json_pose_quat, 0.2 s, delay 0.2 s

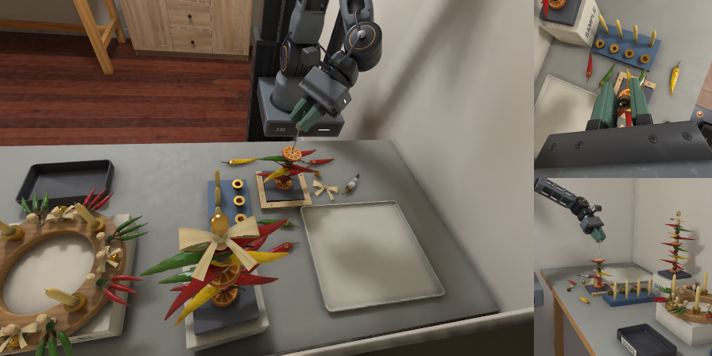R 447 -93 1058, 36 -61 -71, -86 -51 0, 19. Base. Camera 854 -262 1392, -59 18 -78, 13 98 13
{"arm": {"position": [0.447, -0.093, 1.058], "rotation": [0.189, 0.802, -0.458, 0.334], "gripper": 0.019}, "base": [0.000, 0.000, 0.000]}

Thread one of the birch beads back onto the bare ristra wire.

{"arm": {"position": [0.447, -0.093, 0.985], "rotation": [0.188, 0.802, -0.458, 0.333], "gripper": 0.016}}
